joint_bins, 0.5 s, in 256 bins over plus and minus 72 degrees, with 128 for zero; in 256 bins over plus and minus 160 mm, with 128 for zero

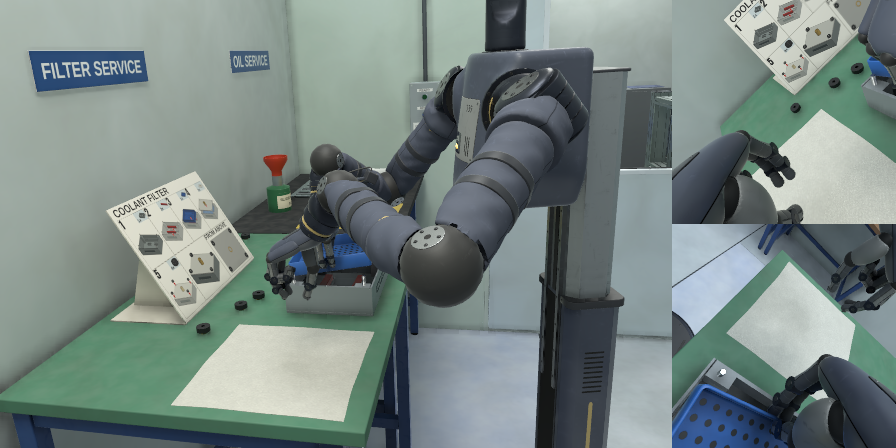R joints 29 32 -41 123 51 -96 -15, 397 -112 969, -3 -28 -96, 30 92 -27, 0, tips 13 38 124, 24 49 124, 7 53 125, -10 43 56, -22 42 51. L joints 53 46 -71 126 36 -72 52, 460 99 993, 0 -1 -100, -91 42 0, 26, tips 15 -27 124, 24 -68 125, 6 -68 125, -10 -40 66, -21 -39 59. Torso joints 800. Base. Camera 397 1051 1396, -2 -96 -28, -100 4 -6

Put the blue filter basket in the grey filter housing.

125 128 124 129 117 130 132 0 128 128 128 128 128 128 128 128 128 128 128 128 128 128 128 128 128 128 128 128 128 128 68 128 128 128 128 128 128 128 128 128 128 128 128 128 128 128 128 128 128 128
